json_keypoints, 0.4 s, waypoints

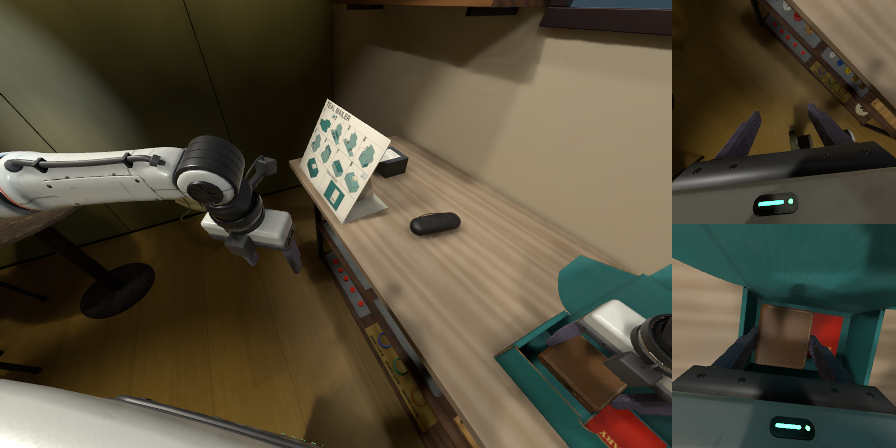R 340 -395 79, 15 -21 -97, -80 -60 0, 92. L 394 201 150, 21 0 -98, 0 -100 0, 88. Base. Head 12 45. Camera 149 17 542, 69 15 -71, 21 -98 0
{"right": {"points": [321.4, -369.9, 195.3, 384.6, -361.7, 79.4, 295.0, -428.4, 79.6]}, "left": {"points": [369.3, 201.9, 267.0, 394.3, 147.6, 149.9, 394.7, 255.1, 149.5]}, "base": [0.0, 0.0, 0.000], "head": [0.209, 0.785]}

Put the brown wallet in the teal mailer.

{"right": {"points": [321.9, -370.1, 145.5, 384.1, -363.3, 29.5, 295.4, -426.8, 29.5]}, "left": {"points": [369.4, 201.6, 266.8, 394.9, 147.5, 149.7, 395.0, 255.1, 149.5]}, "base": [0.1, 0.0, 0.000], "head": [0.208, 0.784]}
